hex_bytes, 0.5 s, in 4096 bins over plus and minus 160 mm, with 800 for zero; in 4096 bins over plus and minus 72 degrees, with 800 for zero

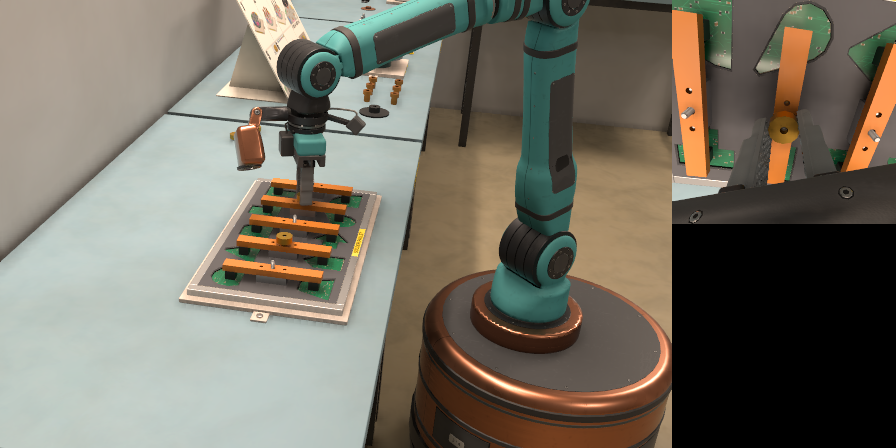R -21 590 1299, 1 100 0, 21 0 -98, 24. Camera 647, 3 44 90, 100 -6 0

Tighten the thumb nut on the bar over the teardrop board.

808803803804807E9EFF0
